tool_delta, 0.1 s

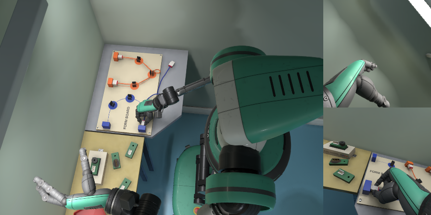R -145 1397 548, -14 93 -35, -95 -2 32, 0, tips 13 36 124, 16 58 125, 6 45 62, -10 43 56, -22 42 51. L -263 738 181, -58 -2 82, 82 0 58, 96, tips 15 12 123, 21 -106 124, 4 -106 125, -13 -107 122, -28 -104 102. Base. Camera 1440, -4 91 41, 100 4 0

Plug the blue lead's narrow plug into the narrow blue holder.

R510497503497500508499t509533483i507466482m500500500r500500500l501499500 L499498499500500500500 B500500500
